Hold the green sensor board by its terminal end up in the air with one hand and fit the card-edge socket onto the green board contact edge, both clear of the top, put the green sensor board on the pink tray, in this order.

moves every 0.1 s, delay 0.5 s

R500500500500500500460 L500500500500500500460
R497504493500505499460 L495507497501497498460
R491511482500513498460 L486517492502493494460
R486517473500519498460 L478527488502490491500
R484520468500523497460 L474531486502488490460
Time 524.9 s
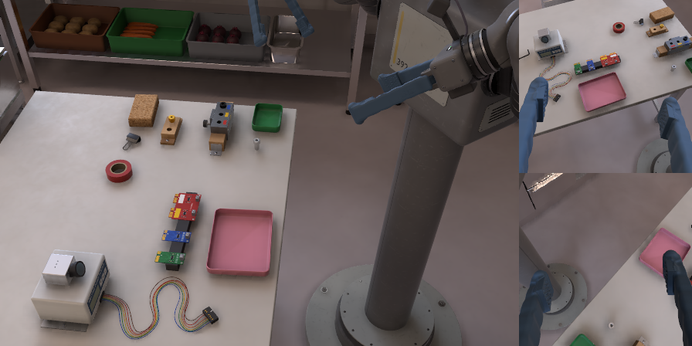C544 R517664524535568435425479437124e503671632 L546641441426562527548521585124e619667378

R483520467499524497460 L474532486503487490460
R483520467499524497475 L474532485503487490460
R483520467499524498500 L475533485503487490466
R483520467499525498500 L475533485503487490500
R483520467499525498500 L475533486503487490500e484504504
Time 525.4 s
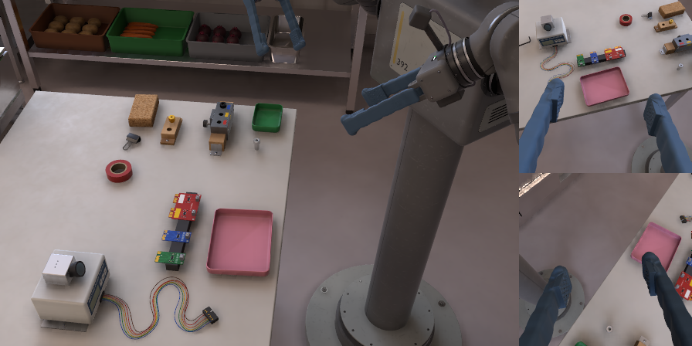C544 R513669517524567430414481452066e502673631 L540649437430568521541515590084e618667378

R482520468499525497500 L474532486502487490500e481504505
R482520468500525497500 L474532486502487490500
R483520468500525497500 L475532485502487490500
R483520467500525498500 L475532485503487490500
R483520468499525498500 L475532486503487490500
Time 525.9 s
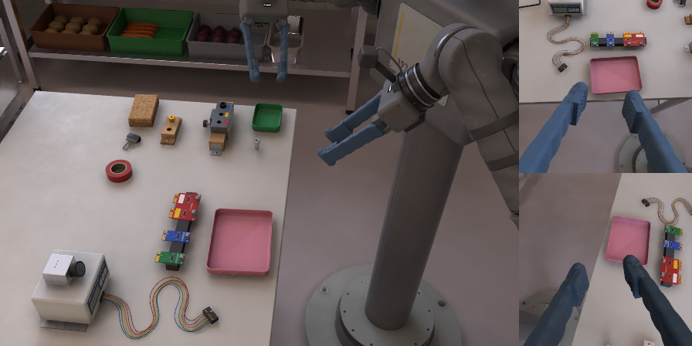C544 R506678503501566425402485485041e497678622 L528663431438577512525505597041e613668379

R483520468499525498500 L474532486503487490500
R483520469499525497500 L474532486502487490500e481497506
R485520469500523497500e482478457 L476531487502488490500e482495506
R486519471500522498500e479445466 L478529488502489491500e482496506
R486517473500521498500e479419468 L479527488502489492500e483495506
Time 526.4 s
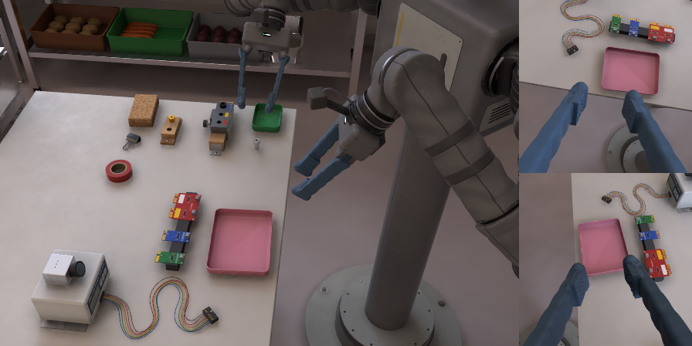C544 R499687489478567429403490520041e489683605 L517677425449586505506498600041e605670382

R485518473500522498500e484410461 L478528488502489491500e482494507
R483520473500523497500e492416450 L476529487503488491500e479494509
R481521473500524497500e499432442 L475531487503487490500e477493510
R481520472500524497500e504454438 L475531486503487490500e476495512
R482520472500524497500e507473437 L475531486502487491500
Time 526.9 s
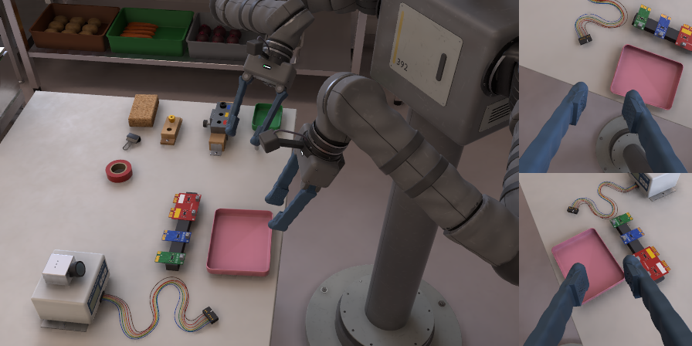C544 R492695476458568439414493551041e482671587 L507690419462593500488495599041e597668384

R484520471500524497500e511482436 L475531486502488491500
R485521470500524497500e515484437 L476530487502488491500e472496517
R485521470500524497500e519485437 L476529488502488491500e471494519
R485521470500524497500e522487439 L477528488502488491500
R485521470500524497500e525490441 L477529488502488491500
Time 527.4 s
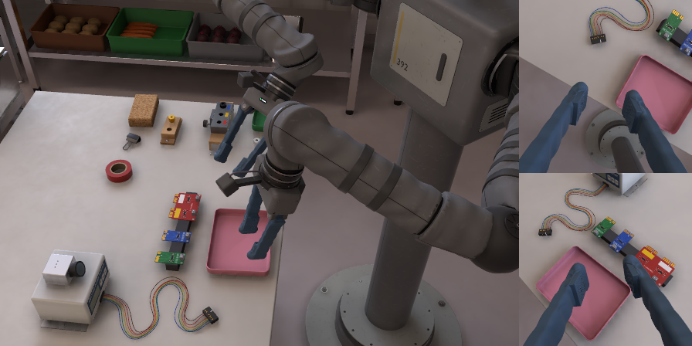C544 R484705462442570458440497580041e480645563 L495704413478598499467494594041e587666389

R485521469500523497500e528494442 L476529488502489491500
R485521470500523497500e528504446 L476528488502489492500
R487520472499522497500 L478527489502490492500
R488520474499520498500 L479525490502490493500
R488521474499520498500 L485519493501492495500
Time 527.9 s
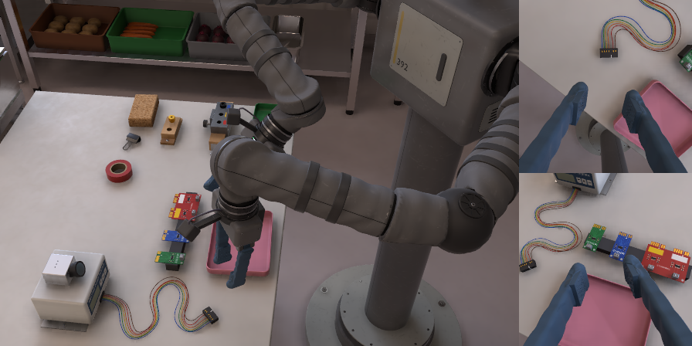C544 R478713451435573479469499595041e488639536 L486716408492600500452496588041e574664398

R487522473500521498500
R490518477500517498500 L497504498
R495511486499510499500
hold
hold
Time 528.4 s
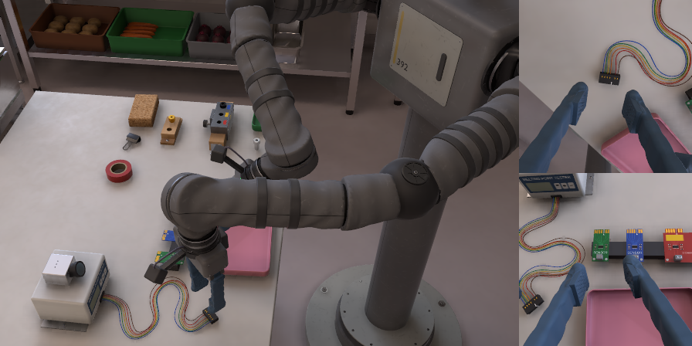C544 R472722439434575501501500600041e500645515 L477727404504600504439499579041e557664416

R500501500500500500500
hold
hold
hold
R496507504500498500500 L501510503500501500500
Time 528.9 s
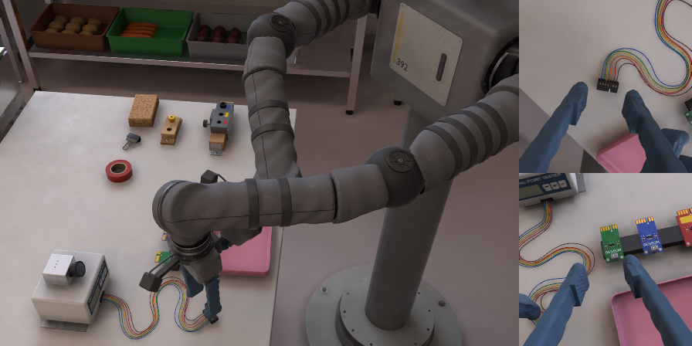C544 R470727433436576511517500599041e508652505 L477728403504600503438500578041e556664418

R491514508500497500500 L503520505500502499500
R487519511500497500500 L504528508
R486521511500497500500 L505529508500502500500
R486521508 L504526505
R486519505 L503523503
R488516503500499500500 L501518502
R490512502 L501514501
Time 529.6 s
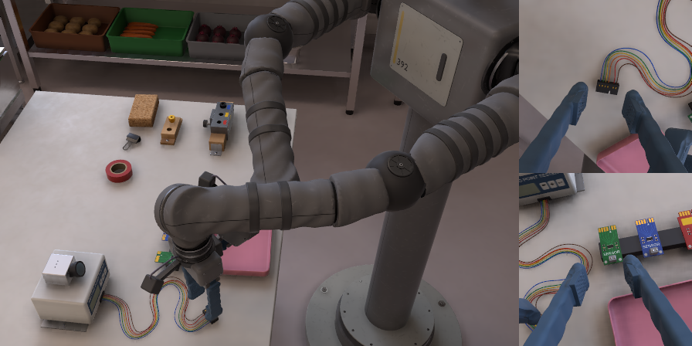C544 R467730435436576509514500599041e506654508 L477733405505600503439500579041e556667418

R493507501 L500508500
L500505500
hold
R499501500
hold
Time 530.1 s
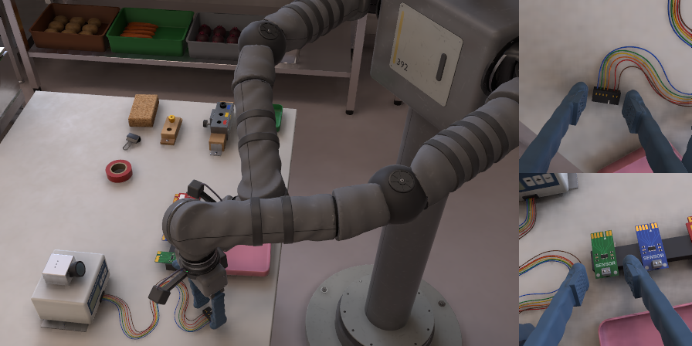C544 R461738437436576508512500599041e504659510 L479743406504600503440500580041e558673417

R499501500500500500460 L500500500500500500460
hold
hold
hold
hold
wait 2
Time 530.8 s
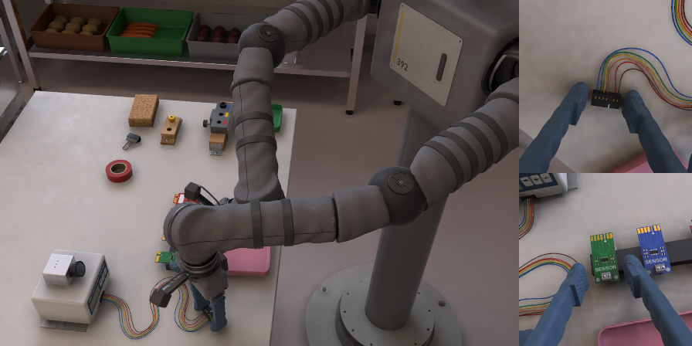C544 R461739437436576508512500599041e504660510 L479744406504600503440500580041e558673417

hold
R500487500 L500492500
R501473500500499500500 L500484500
R503465498500494500500 L500477500500499500500
R506467496500488500500 L501476499500497500500
R508476495500482499500 L501479498501493499500
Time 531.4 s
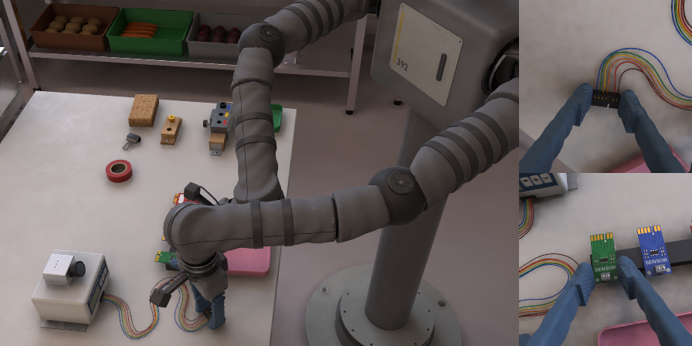C544 R461739437436576508512500599026e504660510 L479744406504600503440500580031e558673417

R510484494500479499500 L502482497501490499500
R511490494500478500500 L502485498500488500500
R511494493500477500500 L503488498500487500500
R512495493500477500500 L504490498500486500500
R512497494500477499500 L503491497500486500500
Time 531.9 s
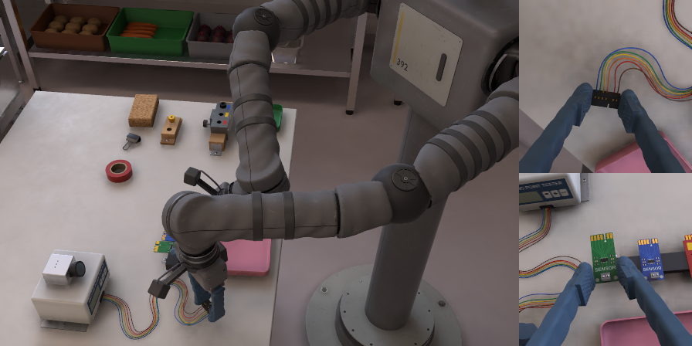C544 R462727436435576500501500600026e500651515 L479736406504600503437500578031e559669415

R512498494500477500500 L503492497500487500500
R512498494500477500500 L503493497500487500500
R512499494500477500500 L503494497500487500500
R512499493500477499500 L503494497500487500500
R512499493499476499500 L503494497500487500500
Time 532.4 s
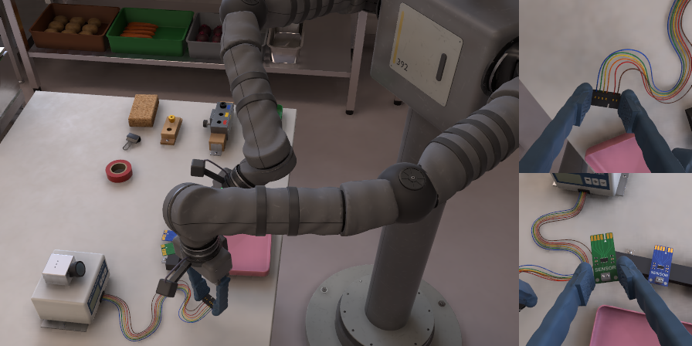C544 R467724433439576479467500595026e493647525 L480730405504600504423500564031e560667412

R512498494499476500500 L503495497500486500500
R512498494499477500500 L503495498500486500500
R513498494500477500500 L503495498500487499500
R513498494500477500500 L503495497500487499500
R512498495500477500500 L503494497500487500500
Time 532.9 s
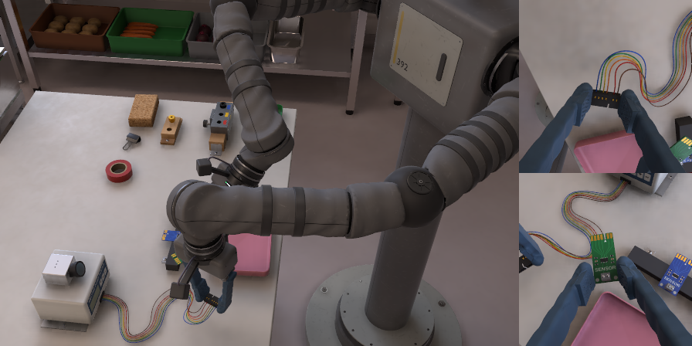C544 R472724431450577460437499578026e488648534 L481728403502600505412500548031e562666410

R513499495500477499500 L503494498500486500500
R513499495500476499500 L503494499500487500500e506495493
R513499495500476499500 L503495502500487500500e505493493
R512498495500477500500 L503495504500487500500
R513498494499477500500e498499506 L503496508500490500500
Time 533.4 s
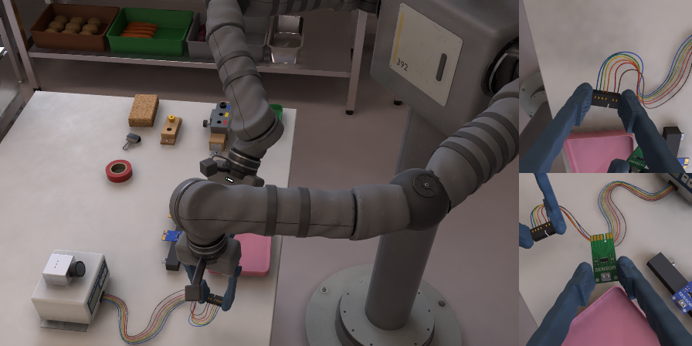C544 R478723428466576445415499552026e484649542 L482725402502600505404500530031e564666408

R512498495499478500500 L503498512500493500500
R508498497499484500500 L502499515
L502500515
R502499499 L501500511
hold
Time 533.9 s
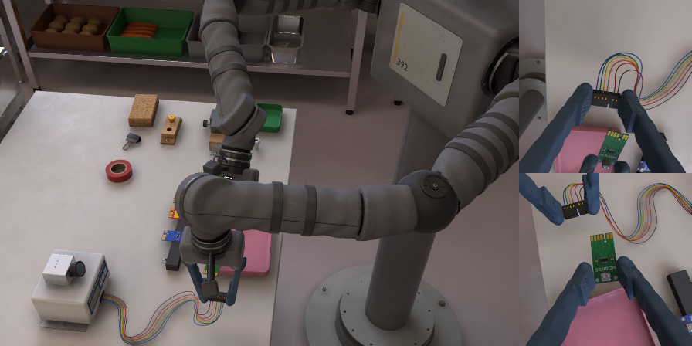C544 R483722426486577437402499520026e483650547 L484723403501600505401500511031e566665405

L500499502501500500500
hold
hold
L500500500
L500500501
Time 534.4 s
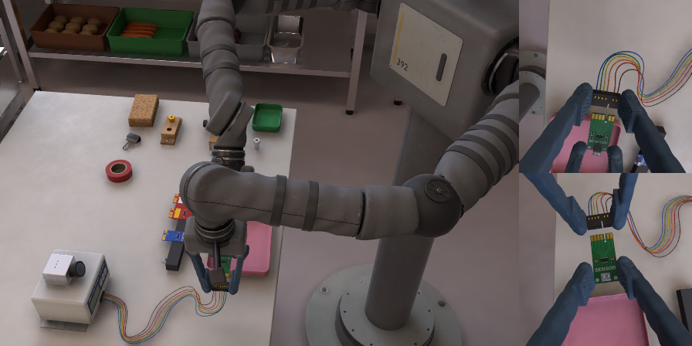C544 R485722425495576435400499506026e483650548 L484723408501600505400500508031e567666404

L500499503
L500499505500499499500
L500499505
L500499505
L500500504
L500500505
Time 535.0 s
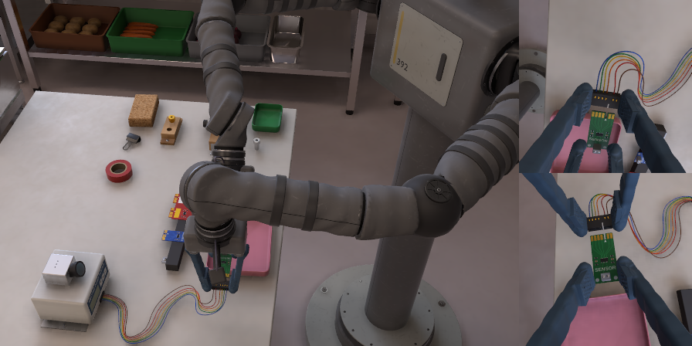C544 R485722425495576435400499506026e483650548 L484723409500600505400500508031e567666404

L500500506
L501500507
L501500509
L501500510
L501500511
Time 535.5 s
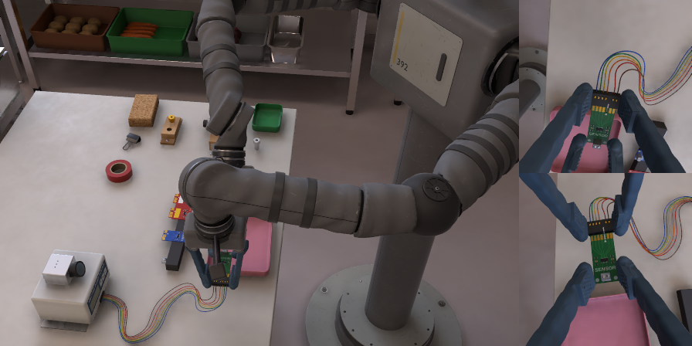C544 R485722425495576435400499506026e483650548 L484722411501600505400501507031e567665405

L501500511
L501499510501501500500
L500499506
L500499502
L500499498
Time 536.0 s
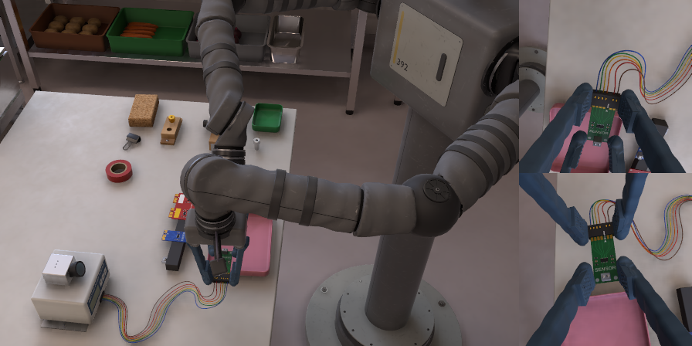C544 R485722426496577436400500506026e483650548 L484722413501600504400501507031e567666405

L500500495
L500500495
R500500499500500500500
hold
hold
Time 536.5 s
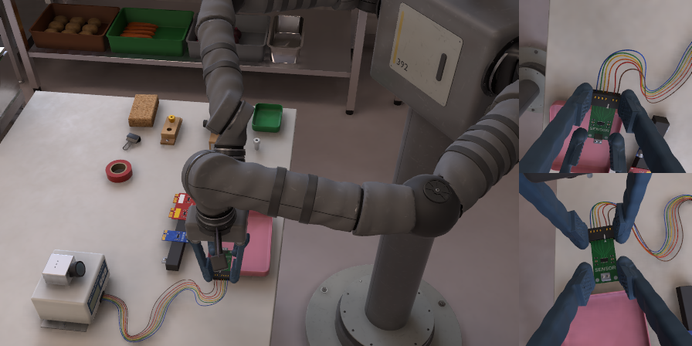C544 R485722426496577436400499506026e483650548 L485722413501600505400501507031e567666405

hold
L500500499
L500500500500500500521
hold
hold
hold
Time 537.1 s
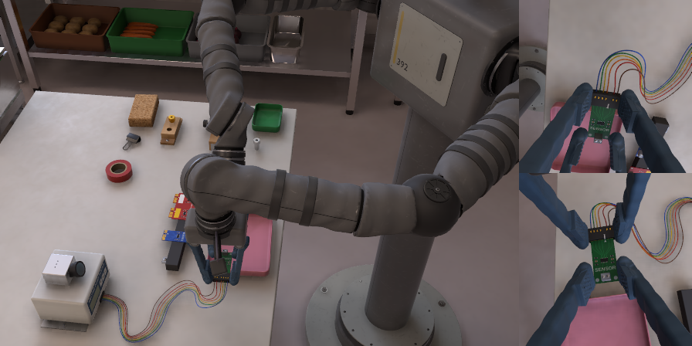C544 R486722425495576435400499506026e483650547 L485722413501600506400501507031e567666405

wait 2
L500498501
L500486500
R501502501 L500473498499500501500
R504511511501498500500 L505465491497500504500
R509521523502495500500 L511465485494499508500
R513526534502492500500 L517472477491499513500
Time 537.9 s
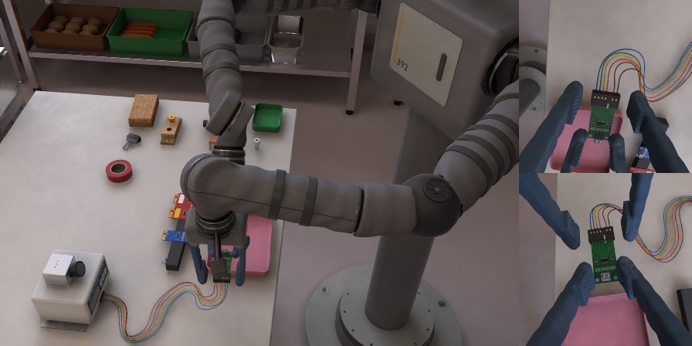C544 R485722425496576436400500506026e483650548 L485722413501600506400501507052e567666405

R516525538503490500500 L521477473489499517500
R517520540503490500500 L524482470488499518500
R517514541504489500500 L525483469488499519500e557504466
R517509542504490500500 L525483469487499519500
R516506540504490499500 L524484472488500518500
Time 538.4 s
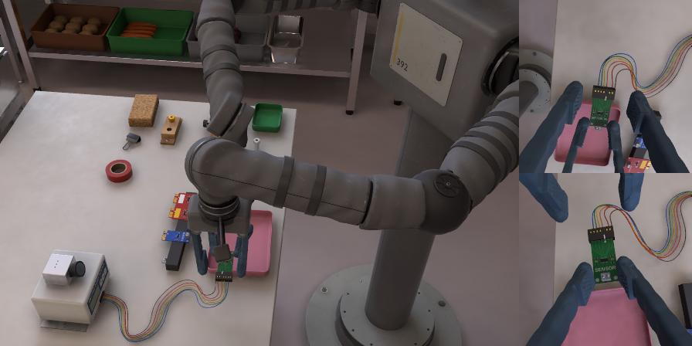C544 R487726430497577436400499503026e482652552 L487711409495600501400495507052e573660398

R512503527 L517489481492500512500
R506502514 L509494490496500506500
hold
R500500501500499500500
hold
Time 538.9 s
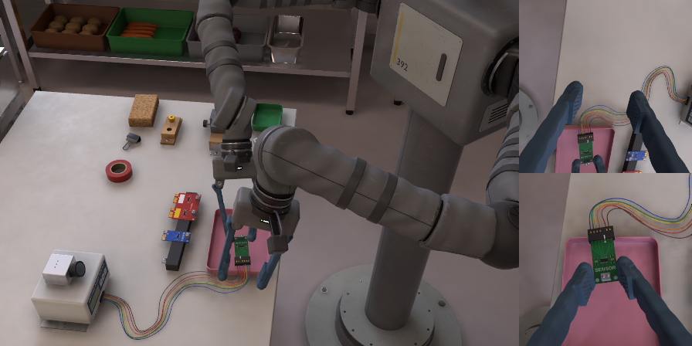C544 R494733447506580440401499489026e479653565 L497703396468593482405469509052e597663384

hold
hold
hold
hold
R499507501
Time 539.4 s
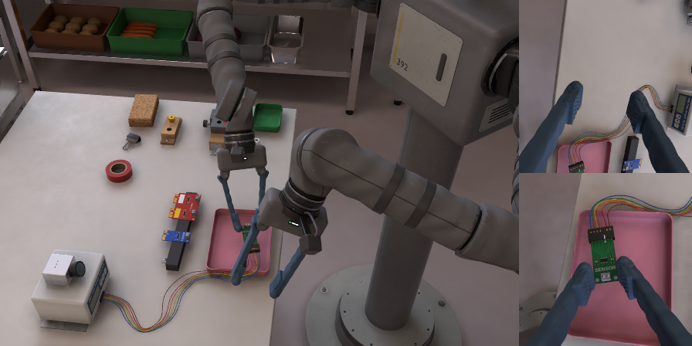C544 R496734452509581442401500484026e479652568 L500701393460589477408462511052e602664382

R499514502
R499519502
R500518501e500507496
R500513500
R500508500
R500505500
R500503500500500500520
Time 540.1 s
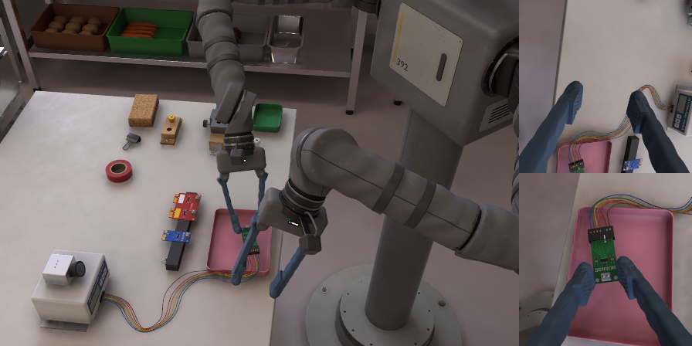C544 R496737453509581442401500483026e479655568 L500701393461589477408462511052e602664382

hold
hold
hold
hold
hold
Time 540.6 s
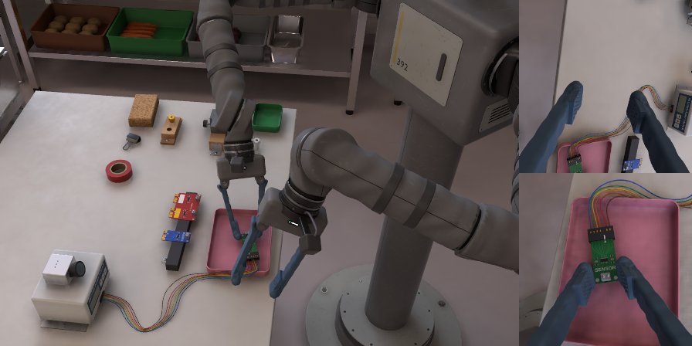C544 R496741453509581442401500484026e479656567 L500701393461589477408462511052e602664382

hold
hold
R499489504
R499477508
R498462513
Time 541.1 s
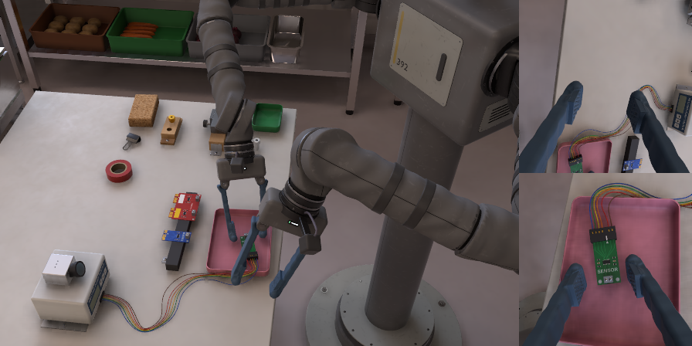C544 R496741453509581442401500484046e479656567 L500701393461589477408462511052e602664382

R498453516
R497445518
R498444519501500500500
R499459514
R500478507
hold
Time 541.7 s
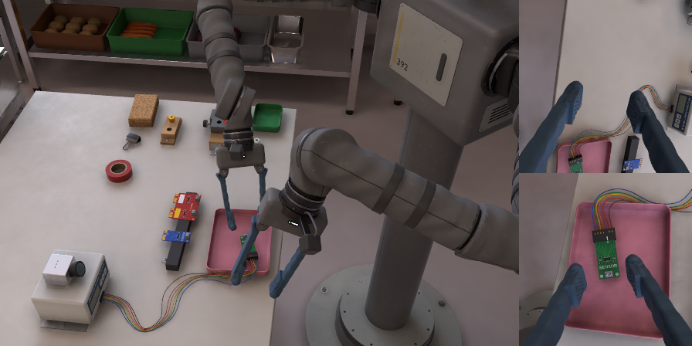C544 R495731456509581441401499484046e479650573 L500701393460589477408462511052e602664382

hold
hold
hold
hold
hold
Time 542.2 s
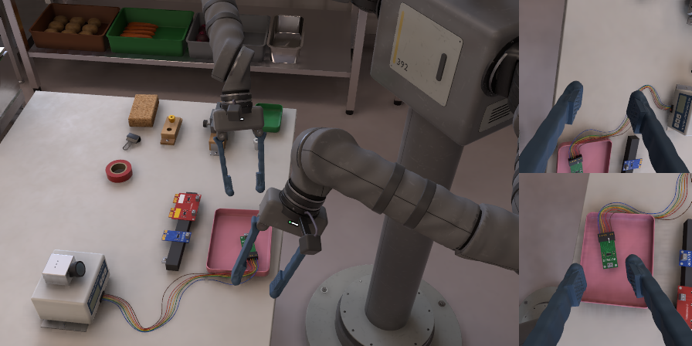C544 R495715461509581442401499484046e481642580 L500701393461589477408462511052e602664382

hold
hold
hold
hold
hold
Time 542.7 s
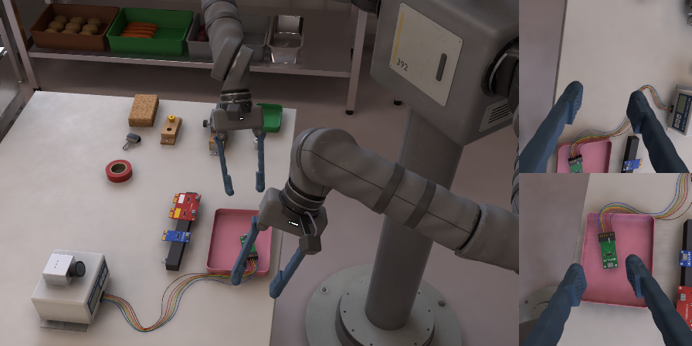C544 R495715461509581442401499484046e481642580 L500701393461589477408462511052e602664382

hold
hold
hold
hold
hold
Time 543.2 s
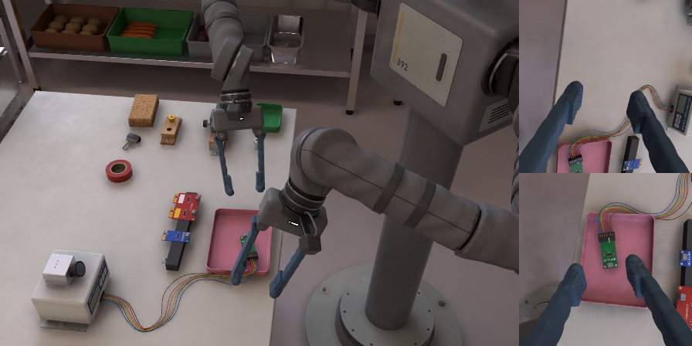C544 R495715461509581442401499484046e481642580 L500701393461589477408462511052e602664382

done
